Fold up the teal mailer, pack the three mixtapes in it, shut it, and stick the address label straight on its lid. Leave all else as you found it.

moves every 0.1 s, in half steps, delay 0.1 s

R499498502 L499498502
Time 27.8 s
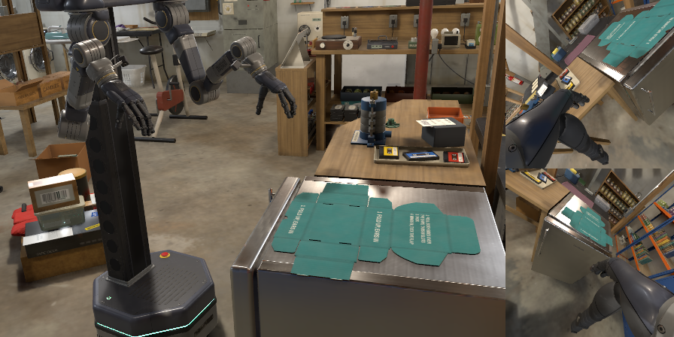C521 R411592586500600500588500453096t515488623i521606624m504606625r487607622l472604602e352601629 L511605656500600500412500547096t515512623i521394624m504394625r487393622l472396602e447597719

B501498500
B505494502
R499500502 L499500502 B510488504
B516482505
B521476507
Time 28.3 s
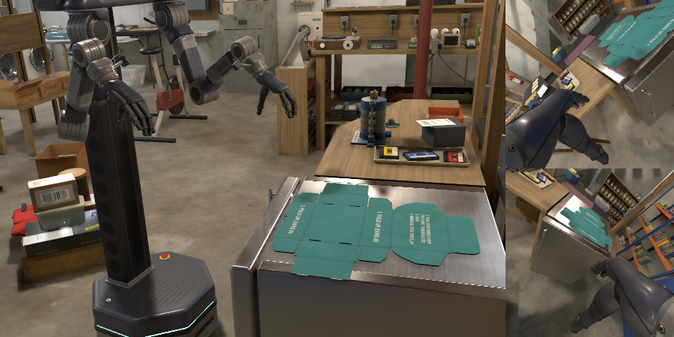C521 R413592583500600500588500453096t515488623i521606624m504606625r487607622l472604602e353600625 L512604654500600500412500547096t515512623i521394624m504394625r487393622l472396602e447596716

B525470509
B529465510
B533461511
B536458512
B538455514
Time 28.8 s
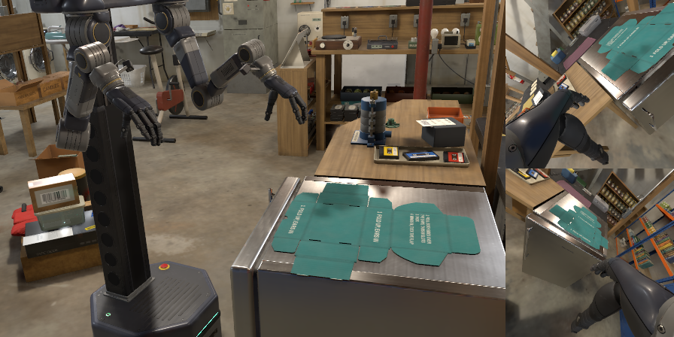C521 R423592560500600500590500457096t515488623i521606624m504606625r487607622l472604602e361600603 L519605634500600500410500543096t515512623i521394624m504394625r487393622l472396602e452596696

B541452515
B543449515
B545448515
B545447515
B545447516
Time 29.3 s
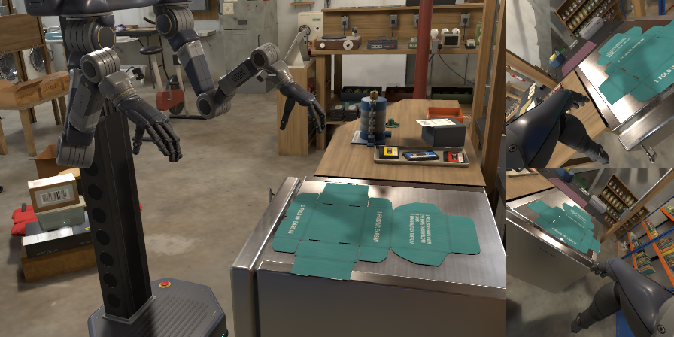C521 R439592527500600500592500462096t515488623i521606624m504606625r487607622l472604602e375600567 L531605607500600500408500538096t515512623i521394624m504394625r487393622l472396602e460596666

B544448516
B543449515
B542451514
B539454513
B536457513
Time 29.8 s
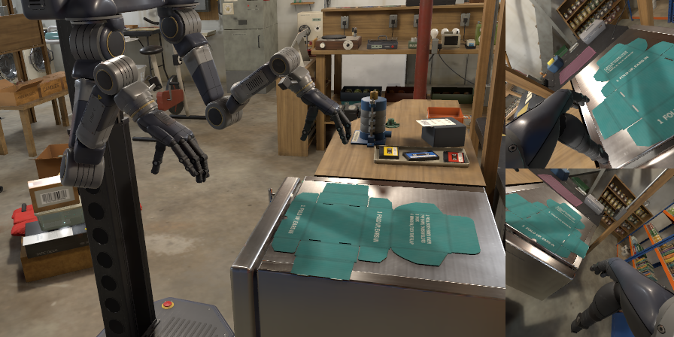C521 R458593494500600500595500467096t515488623i521606624m504606625r487607622l472604602e391601531 L545605580500600500405500533096t515512623i521394624m504394625r487393622l472396602e471597634

B533461512
B530466510
B525470508
B521475507
B516481506
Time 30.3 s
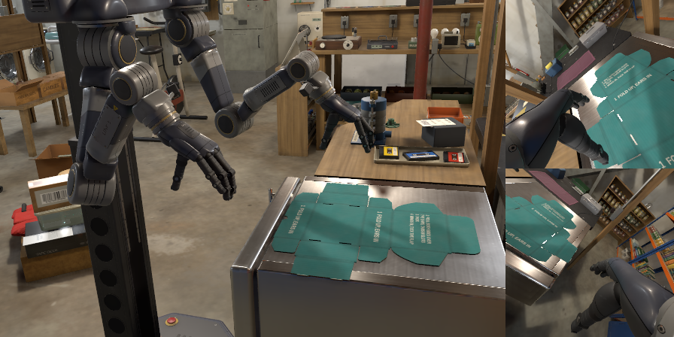C521 R472593473500600500596500471096t515488623i521606624m504606625r487607622l472604602e404601505 L556605561500600500404500529096t515512623i521394624m504394625r487393622l472396602e480597612

B511487504
B506493502
hold
hold
hold
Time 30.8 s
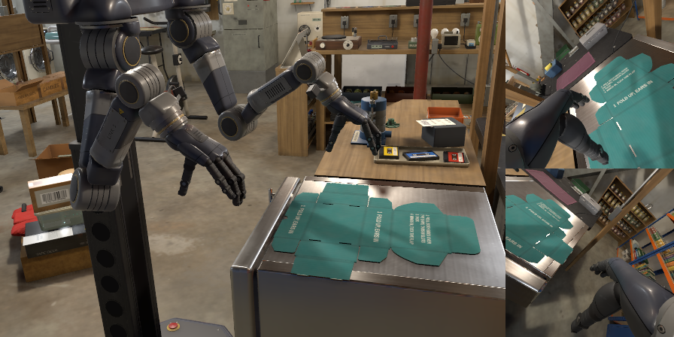C521 R475592468500600500596500472096t515488623i521606624m504606625r487607622l472604602e409601497 L558605557500600500404500528096t515512623i521394624m504394625r487393622l472396602e482597605

hold
hold
hold
hold
hold
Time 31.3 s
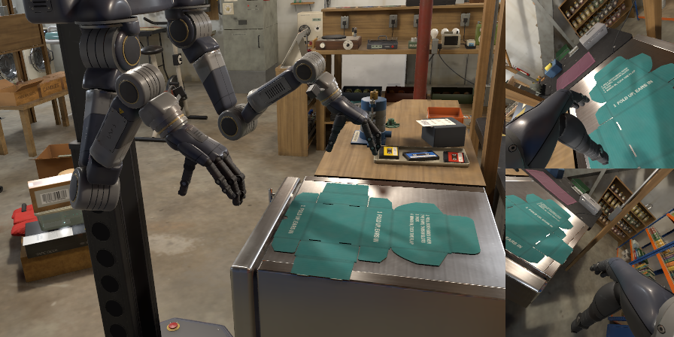C521 R476593468500600500596500472096t515488623i521606624m504606625r487607622l472604602e409601497 L558605557500600500404500528096t515512623i521394624m504394625r487393622l472396602e483596605

E501501
E516508
E541520
E563531
E568534
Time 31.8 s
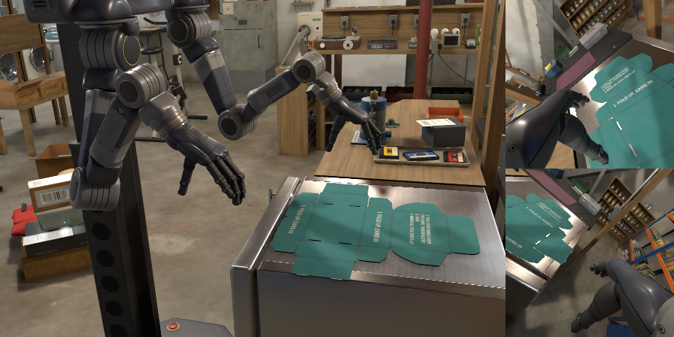C521 R475592468500600500596500472096t515488623i521606624m504606625r487607622l472604602e409601497 L558605557500600500404500528096t515512623i521394624m504394625r487393622l472396602e483596605

E551526
hold
hold
hold
hold
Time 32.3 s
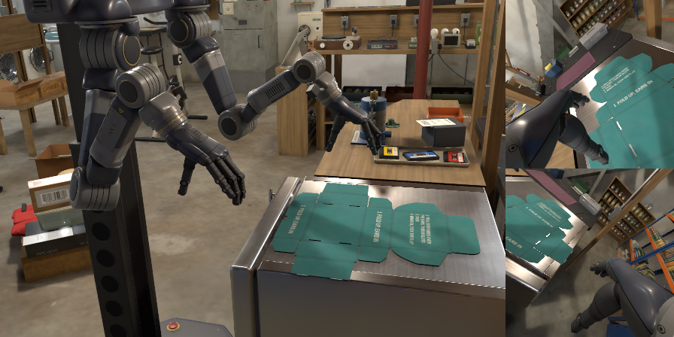C521 R475592468500600500596500472096t515488623i521606624m504606625r487607622l472604602e409601497 L558605557500600500404500528096t515512623i521394624m504394625r487393622l472396602e483596605

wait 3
Li499500500m500504500
Li498500500m500524497r500516501l500505502
Li496500500m501551480r500543492l502529507
Li495500500m502556456r502563465l506558492
Lm502536456r503550448l507559464
Lm501514472r503524456l505535455
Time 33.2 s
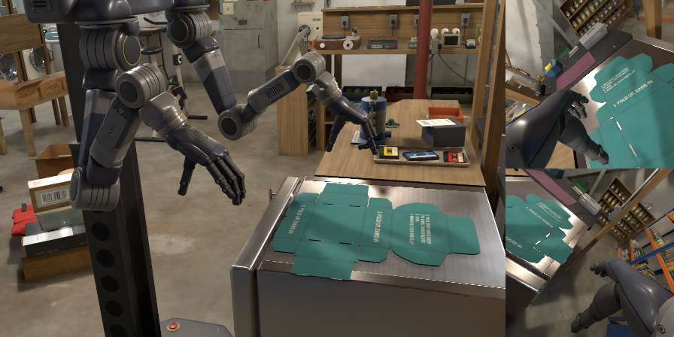C521 R476592468500600500596500472096t515488623i521606624m504606625r487607622l472604602e409601497 L558605557500600500404500528079t515512623i517394624m505443606r488436613l473426609e483596605

Lr501504478l501508466
Lm500501495l500500485
Lr500499496l501500494
Ri499500500m500496500
Ri497500500m500476497r500484501l500495502 Lr500500498
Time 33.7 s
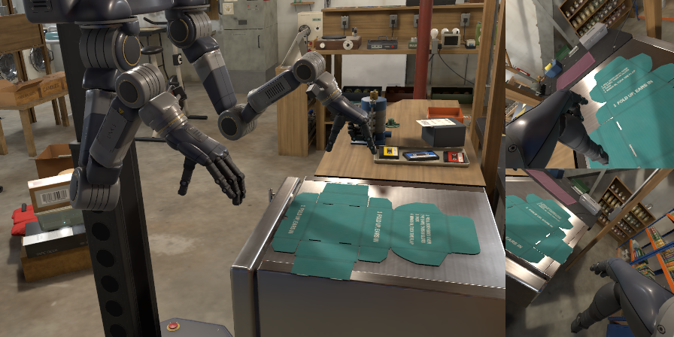C521 R476592468500600500596500472096t515488623i521606624m504606625r487607622l472604602e409601497 L558605557500600500404500528071t515512623i515396624m506456576r490460569l479461561e483596605

Ri496500500m501449480r500456492l502471507 Lr500500499
Ri495500500m502444456r502437465l506442492
Rm502464456r503451448l507441464
Rm501486472r503477456l505465455
Rr501496478l502491468
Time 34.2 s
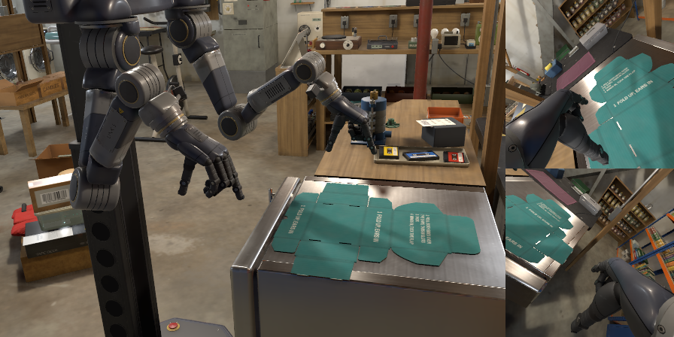C521 R475592468500600500596500472073t515488623i516605624m505546587r489544591l477548596e409601497 L558605557500600500404500528071t515512623i515396624m506456575r490460566l479461560e483596605

Rm500499495l500500488
Rr500500496l501500494
Rl500500495
Rr500500498l500501497
Rr500500499 L498498501
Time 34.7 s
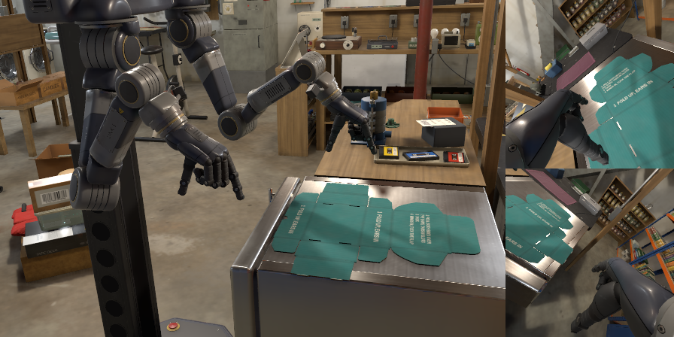C521 R476592468500600500596500472072t515488623i515605624m506544575r490540567l479539561e409601497 L558605557500600500404500528071t515512623i515396624m506456575r490460566l479461560e483596605

L501498496500506500500
L502496487500516500500
L504494475502526499500e525488504
L506490468502536499500e535484509
L507488466502546499500e540480512
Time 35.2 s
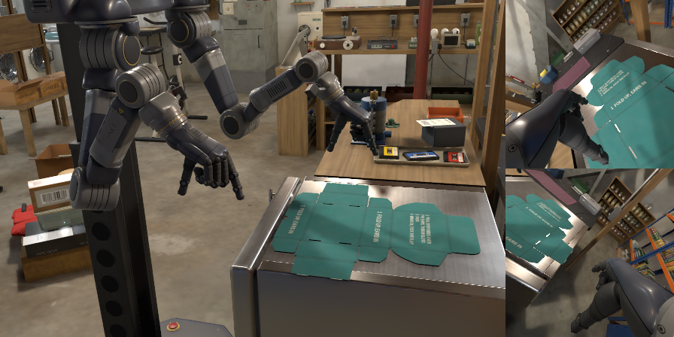C521 R475592468500600500596500472072t515488623i515605624m506544575r490540566l479539560e409601497 L559604554500600501408499539071t515512623i515396624m506456575r490460566l479461560e485595605

L509488465504552499500e546474516
L510486469503556497500e551470520
L513486476502560495500e552466527
L518486485502560493500e553462532
L522486497502556493500e554458539
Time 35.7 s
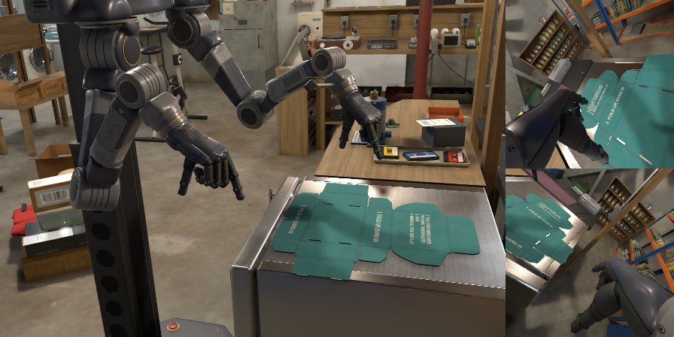C521 R476592468500600500596500472072t515488623i515605624m506544575r490540566l479539560e409601497 L562601544504600504438499579071t515512623i515396624m506456575r490460566l479461560e498588610

L525488510499552492500e549456544
L529490524497548492500e542454549
L533492533497542492500e538454550
L535490539497536491500e534456550
L534490543495528491500e527458548
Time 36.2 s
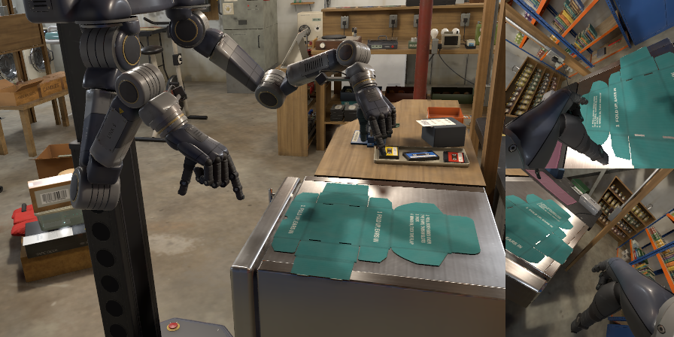C521 R476592468500600500596500472072t515488623i515605624m506544575r490540566l479539560e409601497 L571598547513599501482501598071t515512623i515396624m506456575r490460566l479461560e511576623

L532490544495522491500e519462542
L529492541496516493500e514468535
L522492535496512495500e511474526
L517492526497506497500e508482516
L509496514499502496500e505488509
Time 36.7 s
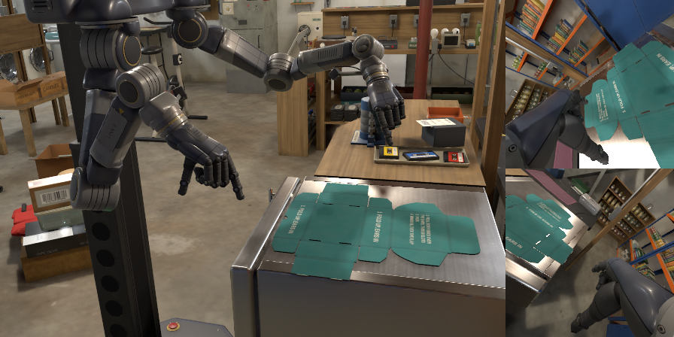C521 R476592468500600500596500472072t515488623i515605624m506544575r490540566l479539560e409601497 L580596558520598494502505600071t515512623i515396624m506456575r490460566l479461560e516566634

L499498504499502498500
hold
hold
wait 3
L497498503
hold
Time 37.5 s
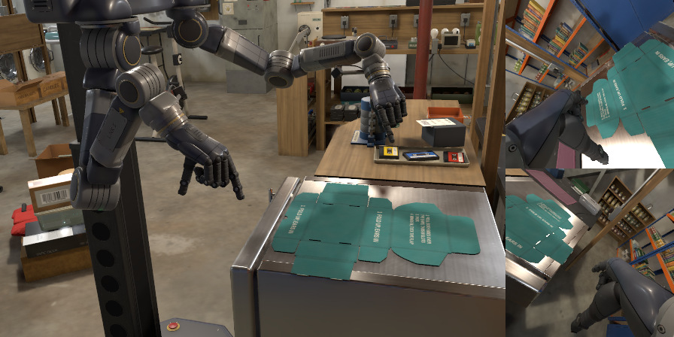C521 R476592468500600500596500472072t515488623i515605624m506544575r490540566l479539560e409601497 L581596560521598493503506600071t515512623i515396624m506456575r490460566l479461560e516565635

hold
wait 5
R530500509497486499500t500503501i500492502 Lt500497501i500503501
R563502518497470497500t500511502i500483500 Lt500489501i500512501
R575502521494466496500t500511501i500484497 Lt500489501
R575502521494466496500t500512500i500488492 Lt500488500i500511497
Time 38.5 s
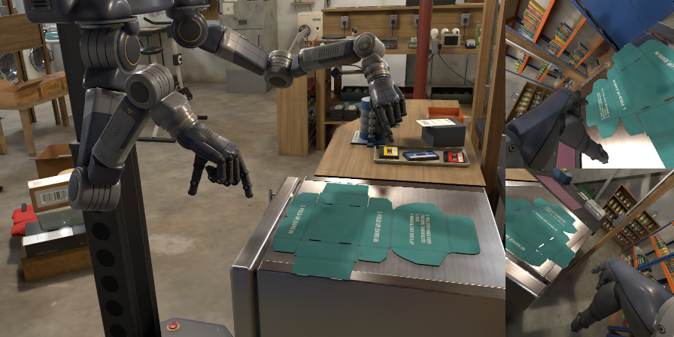C521 R483593470501600499599499483065t515491624i515597625m506544575r490540566l479539560e410599493 L581596560521598493503506600066t515509624i515401626m506456575r490460566l479461560e516565635

R575502521496466495500t500509497i501489484 L496498501t500491496i500510489
R572500519496466493500t500510492i500496493 Lt500489490i500512483
R572500519494466494500t500512484i500496493e532474453 Lt501488484i500505491
R573502521494466496500t501511492i500498501m500500499l500500499e538470451 Li500503492
R575502521496466495500t500513501i501487494m500500497r500501498l500500498 Lt500493498i501506498m500500498r500500499l500500499
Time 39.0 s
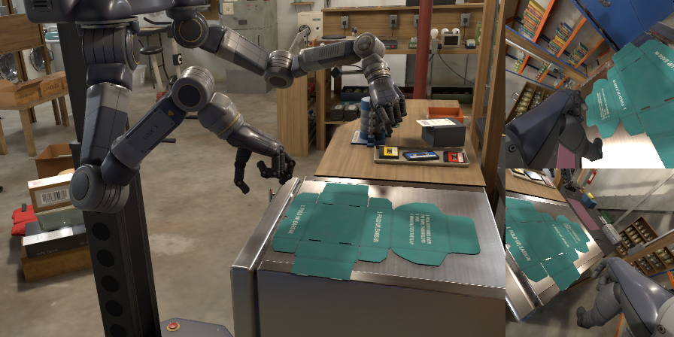C521 R504593475505600495599496516038t516510617i516581613m506544575r490540566l479539560e418593479 L581596560521598493503506600036t516489616i516420611m506456575r490460566l479461560e516565636

R574502519496466495500t500499501i500499497m500500499r500501500l500499500 Lt499500499i500502497m500500499l499500500
R572500519496466493500t500500496i500501500 L498498501t499495499i500504500m500500499l500500499
R572500519496466493500t500496493i499506500r500500501l500500501 Lt500490495i501508498m500500497r500500497l500500498
R572502519494466496500t500498495m500500501 Lt500501497i500498499m500500501r500500501l501500500
R572502519494466496500t500499496i500501498 Lt500504499r500500501l500500501
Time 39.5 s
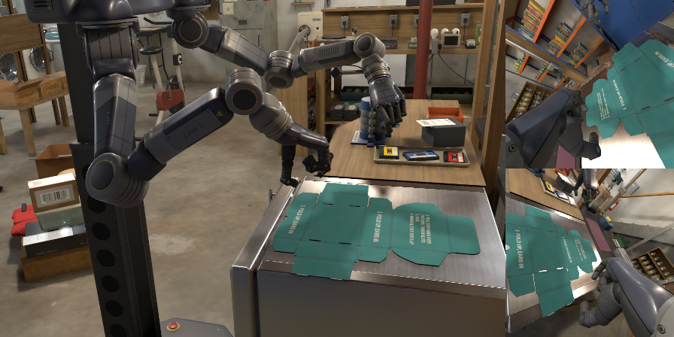C521 R525594480511599494588493547030t516516611i516578610m506544574r490541566l478539560e432585470 L581596560521598493503506600025t516481609i516426609m506456573r490460565l479461559e516565636

R572500519496468493500
R572500519496468493500t500500499
R572502519496466495500
R572502519494466496500e575450502
R572500519494466496500
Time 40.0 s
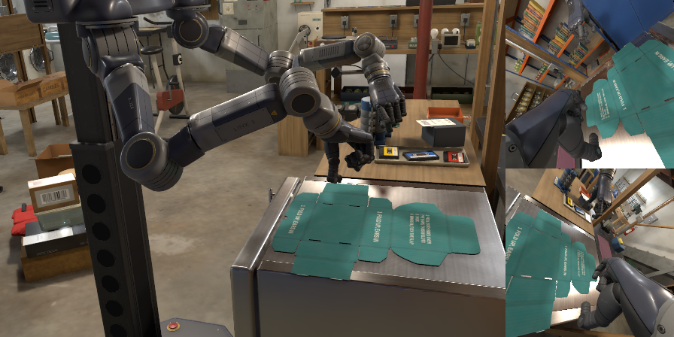C521 R546595485517598494568493573031t516515608i516579608m506544574r490541566l478539560e451574467 L581596560521598493503506600031t516485608i516422608m506456574r490460566l478461559e516565636

R567500517496470495500
R540500512499482496500
hold
R496498499
R495498498499500498500
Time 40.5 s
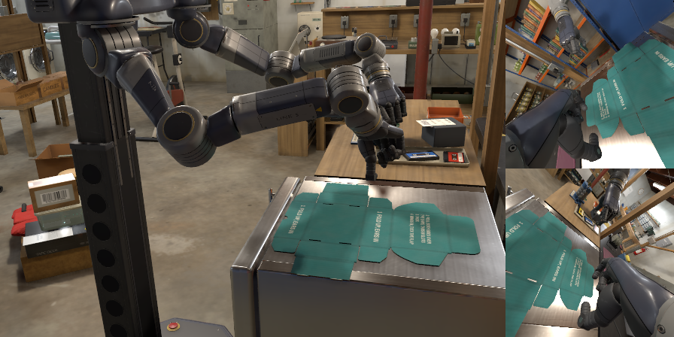C521 R561595489520598495550494586031t516515608i516579608m506544574r490541566l478539560e465565470 L581596560521598493503506600031t516485608i516421608m506456574r490460566l478461559e516565636

hold
R498500501
hold
hold
R494498502
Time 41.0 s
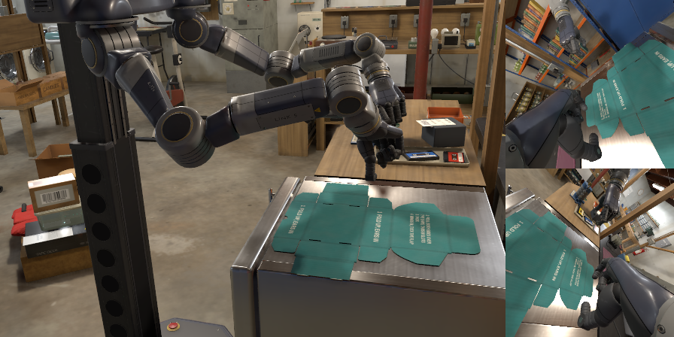C521 R560596488521598495550494586031t516515608i516579608m506544574r490541566l478539560e465565470 L581596560521598493503506600031t516485608i516421608m506456574r490460566l478461559e516565636

hold
hold
hold
hold
R497504503e504504501 L498506501e502506495
R497518503e504516501 L496518501e502518495
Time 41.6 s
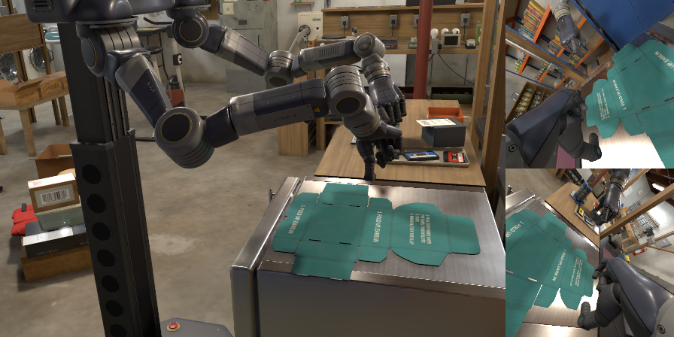C521 R560596488521598495550494586031t516515608i516579608m506544574r490541566l478539560e465565470 L581596560521598493503506600031t516485608i516421608m506456574r490460566l478461559e516565636

R498532501e505530502 L496532501e501532496
R498544501e503538503 L498544501e501538496
R498548501e503540503 L498548501e501540496
R498542501e503538503 L498542501e501538496
R496536501e505536502 L498536501e502536495
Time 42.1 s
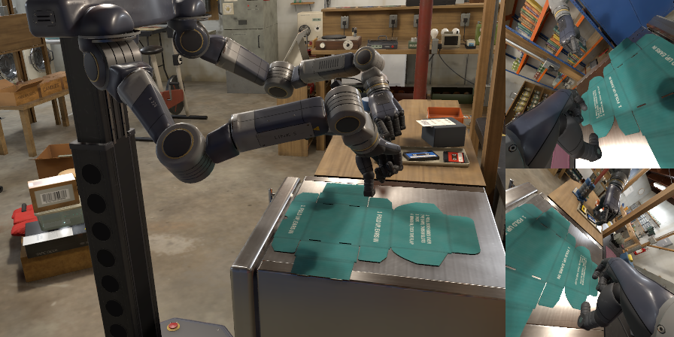C521 R560605489521598495550494586031t516515608i516579608m506544574r490541566l478539560e464574470 L581606560520598493503506600031t516485608i516421608m506456574r490460566l478461559e516574636

R496532501e504534501 L496532501e503534497
R496534501e504534501 L496534501e503536497
R498534501e505536502 L499536503e503536497
R498538501e505538502 L498538501e502538495
R498538501e505538502 L498538501e502538495
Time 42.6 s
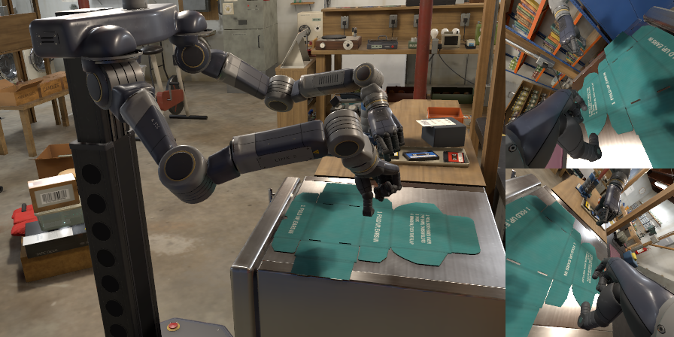C521 R560616488521598495550494586031t516515608i516579608m506544574r490541566l478539560e464585470 L581616560521598493503506600031t516485608i516421608m506456574r490460566l478461559e516585636

R498538501e504536501 L496538501e503538497
R496538501e504536501 L496536501e503538497
R496530501e504534501 L498530501e503534497
R498518501e506526500 L498520501e505526496
R498506501
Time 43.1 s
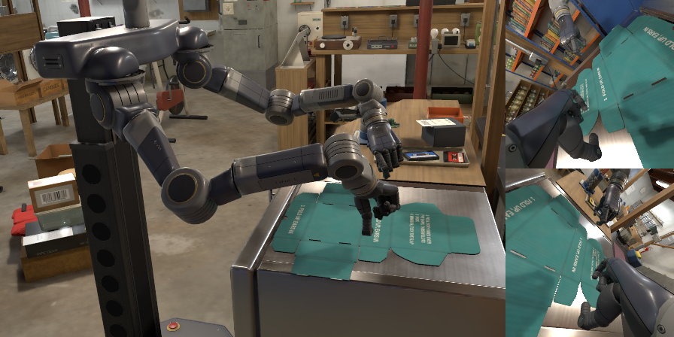C521 R560627489521598495550494586031t516515608i516579608m506544574r490541566l478539560e464596470 L581627560521598493503506600031t516485608i516421608m506456574r490460566l478461559e516596636

hold
hold
hold
hold
R500510500 L498510501
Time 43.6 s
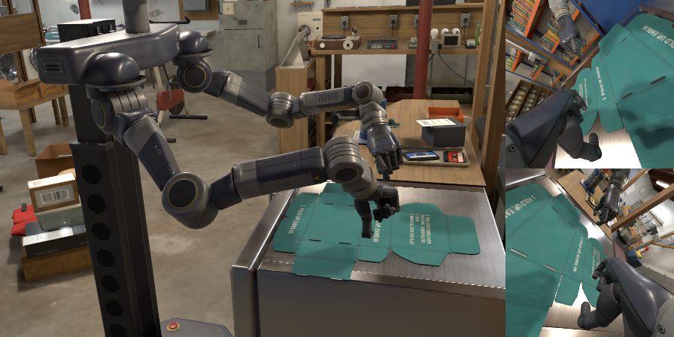C521 R560627488521598495550494586031t516515608i516579608m506544574r490541566l478539560e465597470 L581627560521598493503506600031t516485608i516421608m506456574r490460566l478461559e516597636

R500520500 L498520501
R500524500 L498522501
R500524500498500501500 L498522501
R498522501 L498522501
R498522501 L498522501502498499500
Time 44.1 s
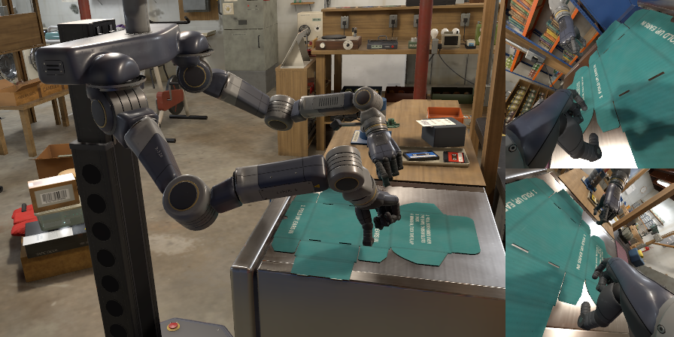C521 R560632488521598494550494586031t516515608i516579608m506544574r490541566l478539560e465599471 L581632560521598493503506600031t516485608i516421608m506456574r490460566l478461559e515599635

R498522501 L498522501
R498520501 L498522501500500500500
R496520501 L499520503
R496520501 L498518501
R498512501 L498512501
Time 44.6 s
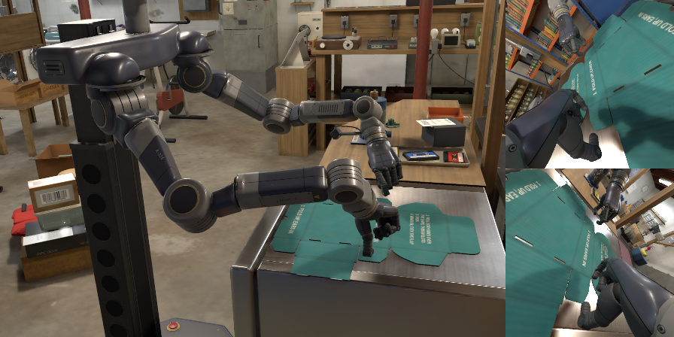C521 R560639488521598494550495586031t516515608i516579608m506544574r490541566l478539560e464601472 L581639560521598494503505600031t516485608i516421608m506456574r490460566l478461559e514602634

hold
hold
L496498501
hold
R498500501 L498500501
R498502501 L498504501
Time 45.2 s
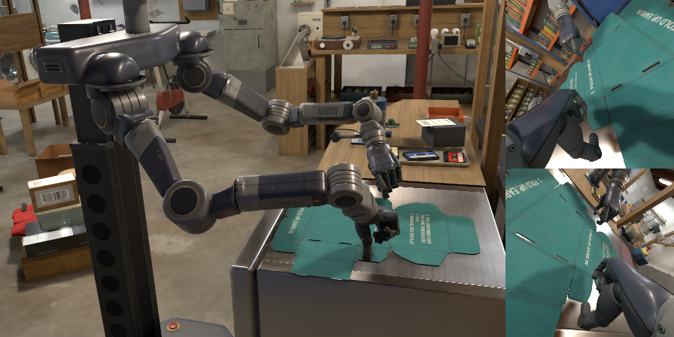C521 R560640488521598494550495586031t516515608i516579608m506544574r490541566l478539560e464602473 L581640560521598494503505600031t516485608i516421608m506456574r490460566l478461559e513602634

R498504501 L498504501
R496506501 L498504501
R496504501 L497504499
R498504501 L496504499
R497504499 L496504501
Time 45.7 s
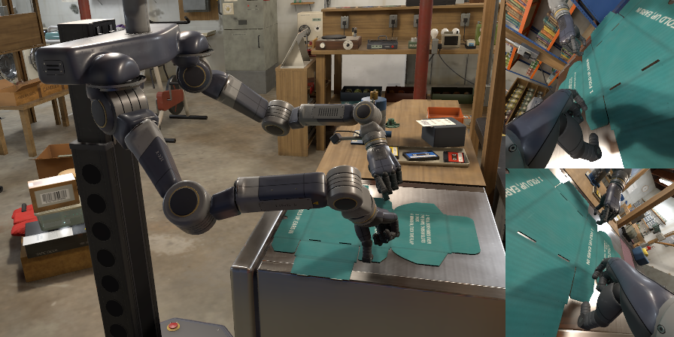C521 R560642488521598494550495586031t516515608i516579608m506544574r490541566l478539560e464602473 L581642560521598494503505600031t516485608i516421608m506456574r490460566l478461559e513603634

R498504501 L498504501
R498504501 L498504501
R496504501 L497504499
R496504501 L498504501
R498504501 L498504501
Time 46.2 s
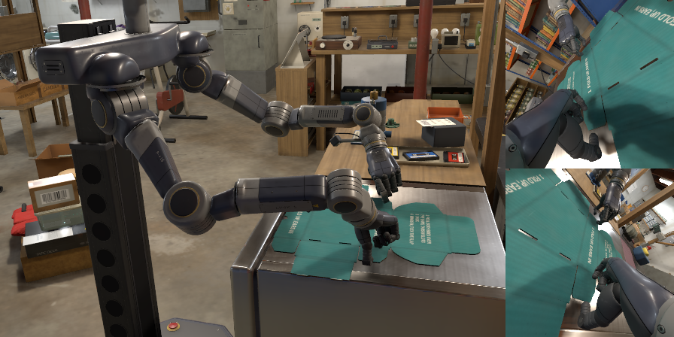C521 R560643488521598494550495586031t516515608i516579608m506544574r490541566l478539560e464603473 L581643560521598494503505600031t516485608i516421608m506456574r490460566l478461559e513604634

R498504501 L498504501
R498504501
R497504499 L496502501
R497506499 L496506501
R497508499 L498508501
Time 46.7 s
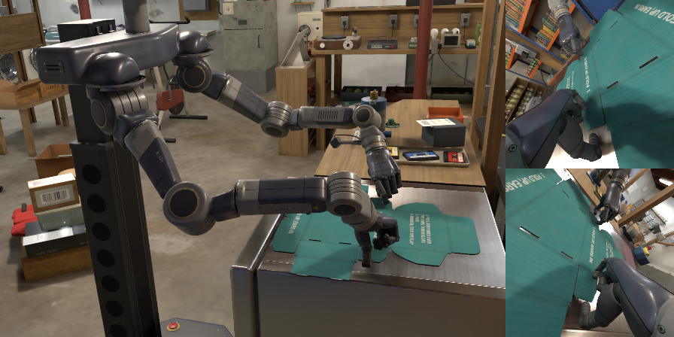C521 R560644488521598494550494586031t516515608i516579608m506544574r490541566l478539560e463603474 L581644560521598494503506600031t515485608i516421608m506456574r490460566l478461559e512604633

R498500501 L498498501
L498498501i500500501
Rt500499500
hold
hold
hold
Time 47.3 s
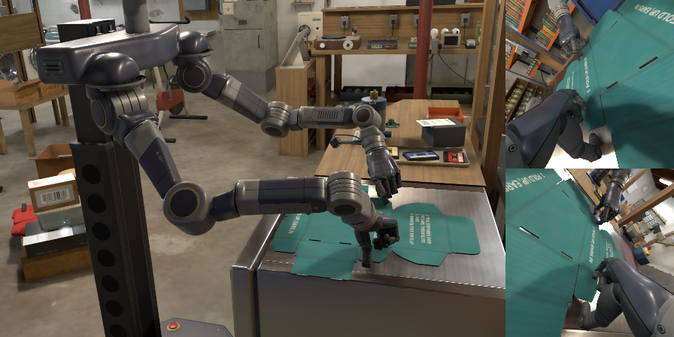C521 R560644488521598494550494586032t516515607i516579608m506544574r490541566l478539560e464603474 L581644560521598494503506600031t516485608i516421608m506456574r490460566l478461559e512604633

R495498498i500500501 L497502499
L496502495
R498498505 L494502489
R503498514 L492502484
R504498518 L492500482i499498501
R504498518 L492500484
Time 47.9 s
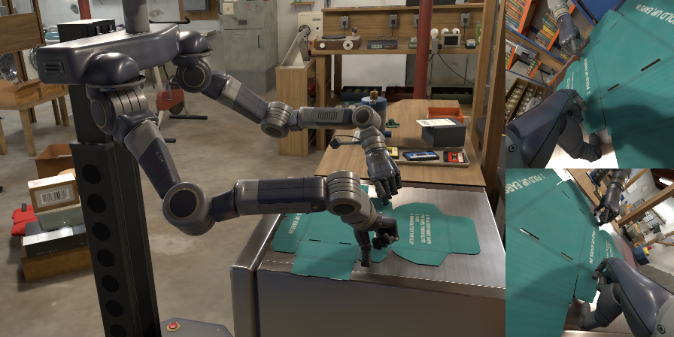C521 R560644489521598494550494586032t516514608i516578609m506544574r490541566l478539560e463604474 L580644558521598494503506600031t515485608i516422608m506456574r490460566l478461559e512604632

R503496514497502503500t500501500i500501500 L494498487504500501500
R502494512491502505500t500503499 L495496491511498501500
R503490516487502506500 L499494496516496499500
R505488521484504510500t501505498 L499492503519496500500t502497498i500498500
R507486525481506511500 L498488505523496500500
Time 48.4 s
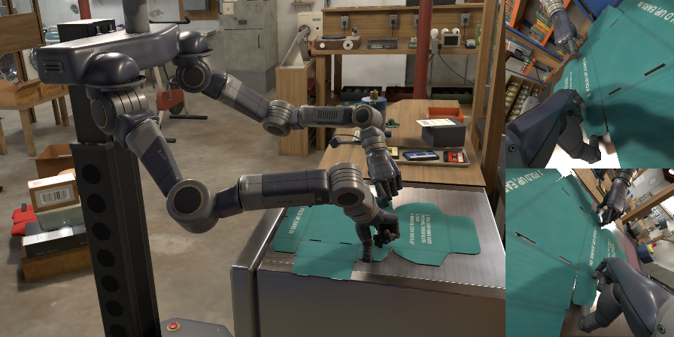C521 R561643490517598488552502585034t515512609i516579609m506544574r490541566l478539560e465602474 L580644557521598502501498600034t515487609i516421608m506456574r490460566l478461559e514602631

R505484528479506512500t502505498 L499486504525494500500t502496497
R506482530481504513500 L498482501523494498500i500501500
R507480532484504510500t502505497 L497480499516496499500t501495497
R506474536498500501500t502506497 L496476495500500500500
R507472540514496491500 L493472492485504501500
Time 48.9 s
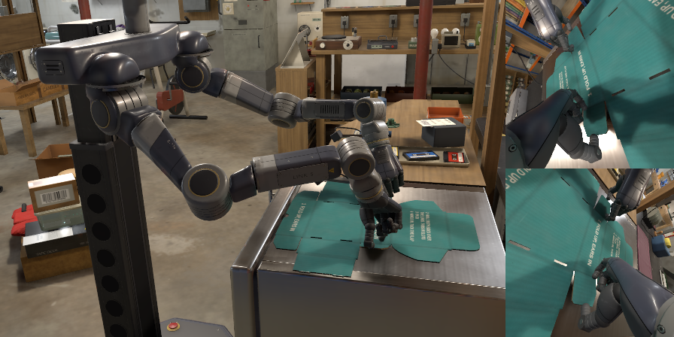C521 R562640494505595469554523581034t515513609i516579609m506544574r490541566l478539560e473595476 L581640560521595523497478597033t516486608i516420608m506456574r490460566l478461559e518595627

R505480534521496488500t502506497 L492478488479504501500
R503488528521496488500t503506497 L492486484477504502500t502497498
R504494524519496489500 L492492482477504502500
R504500524520496491500 L491494480477506502500
R504504524520494491500 L491498480479506501500e491514505
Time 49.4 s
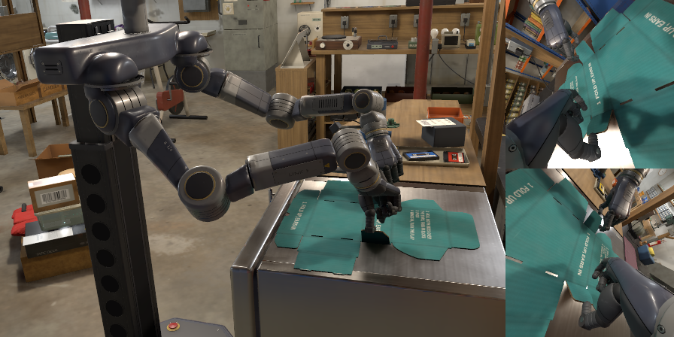C521 R564632500515597484553506585030t515517606i516579609m506544574r490541566l478539560e471597476 L580634558521598506500494600031t515484607i516421608m506456574r490460566l478461559e517597630

R503508522518494490500t503501499 L492502477479504501500t503499499e491516505
R505510520518496490500t503499500 L492504477479504501500
R503510516518498492500t503496502e488518502 L492506477482504502500t503500500
R501514508511498496500t503495502 L494512483488502502500
Rt503493503 Lt502502501
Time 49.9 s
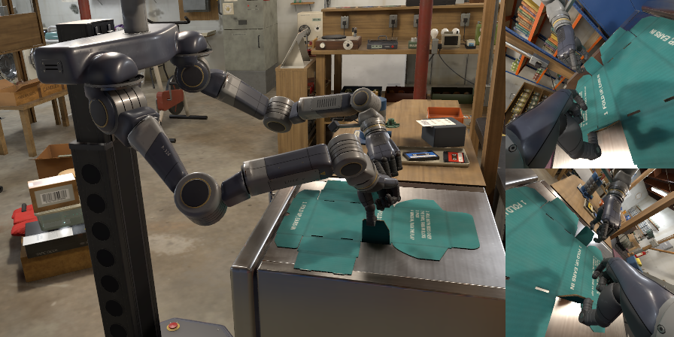C521 R565629506525597500549488586025t516521605i516579609m506544574r490541566l478539560e469601477 L579630554521597487504512599029t516482606i516421608m506456574r490460566l478461559e515600632

Rt503493502 L496518493t502503501
Rt503493502 Lt502504502
Rt504494502
R499520503t504495502 Lt502503502
hold
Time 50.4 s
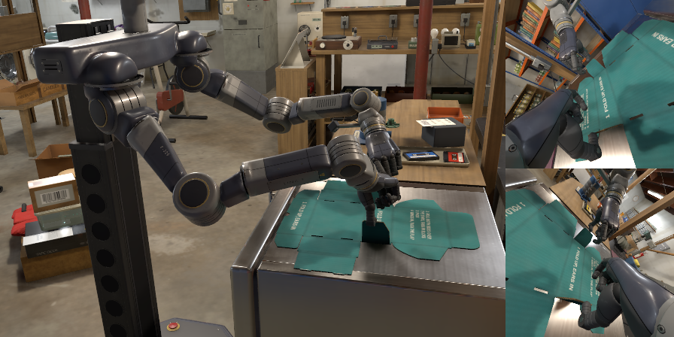C521 R565629506525597501548487586031t515515607i516579609m506544574r490541566l478539560e469600476 L579629553521597486504514599031t516484607i516421608m506456574r490460566l478461559e515600632

Rt504497501 Lt503502501
Lt503502501
Rt505498501
Rt505499501
R499522504
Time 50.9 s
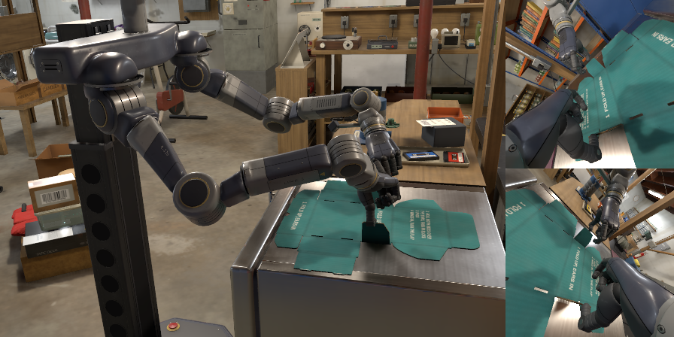C521 R565628506525597501548487587034t515513608i516579609m506544574r490541566l478539560e469600476 L579629553521597486504513599033t515486608i516421608m506456574r490460566l478461559e515600632

Rt505500501 Lt503500501
hold
hold
Rt505499501 Lt503499501
Lt504499501
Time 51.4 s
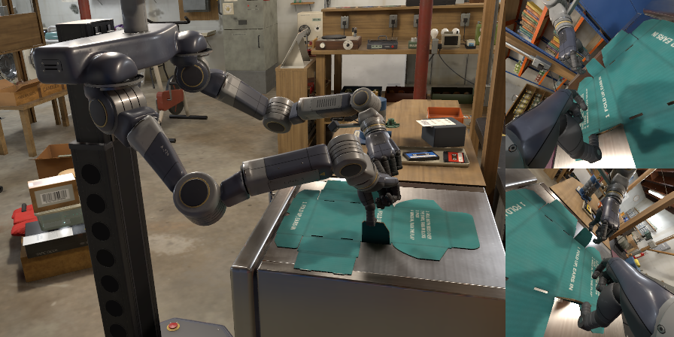C521 R565628506525597500548487587032t515515607i516579609m506544574r490541566l478539560e469600476 L579629553521597486504513599033t515486608i516421608m506456574r490460566l478461559e515600632

hold
hold
hold
Rt505497502
R499522504508498497500t503506500i501493499 L494520489494502502500t502494500i501507499
